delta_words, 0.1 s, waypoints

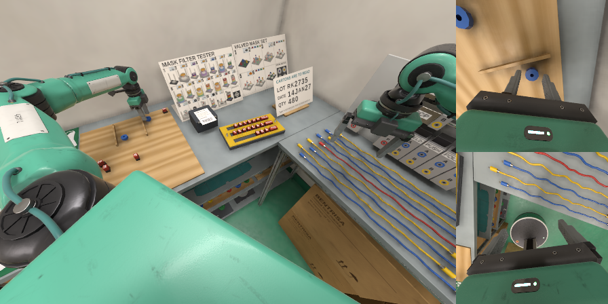R 374 331 293, 0 100 0, 87 0 -49, 110. L -448 515 673, 0 100 -2, -10 2 99, 46. Base. Head 29 51. Camera 563, 0 78 63, 100 0 0

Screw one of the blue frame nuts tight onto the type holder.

R right 0 tipaway 0 L down 1 tipaway 0 B500500500
